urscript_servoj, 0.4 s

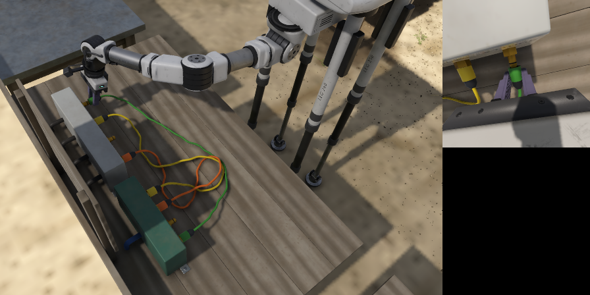R joints -6 100 102 74 88 75 -68, 824 -314 69, 22 -2 -98, -1 -100 2, 22. Torso joints 617. Base. Camera 1081 673 1133, -39 -43 -82, -79 60 6
servoj([-0.0999, 1.7501, 1.7874, 1.2850, 1.5367, 1.3135, -1.1787])
rq_move(204)
set_torso([0.617])
set_base([0.000, 0.000, 0.0000])

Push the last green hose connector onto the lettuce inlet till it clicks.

servoj([-0.0686, 1.7347, 1.7881, 1.1921, 1.5322, 1.3171, -1.1176])
rq_move(255)
